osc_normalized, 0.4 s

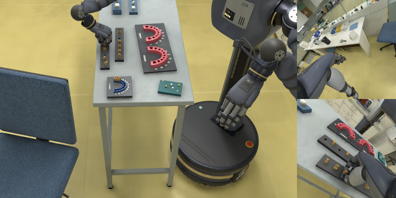R 412 -517 29, 0 0 -100, -78 63 0, 1, tips 16 35 124, 17 58 125, 6 44 72, -10 40 64, -21 39 58. L 534 298 334, 0 0 -100, -100 0 0, 96, tips 15 12 123, 21 -106 124, 4 -106 125, -13 -107 122, -28 -104 102. Base. Camera 1223 611 1178, -47 -46 -75, -73 69 3

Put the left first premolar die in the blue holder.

[-0.001, -0.002, 0.067, 0.000, 0.000, 0.000, 1.00, -0.002, -0.027, 0.013, -0.008, 0.027, 0.012, 0.000, 0.001, -0.028, 0.001, -0.001, -0.020, -0.003, 0.001, -0.015, 0.000, 0.000, 0.000, 0.000, 0.000, 0.000, -1.00, 0.000, 0.000, 0.000, 0.000, 0.000, 0.000, 0.000, 0.000, 0.000, 0.000, 0.000, 0.000, 0.000, 0.000, 0.000, 0.000, 0.000, 0.000]
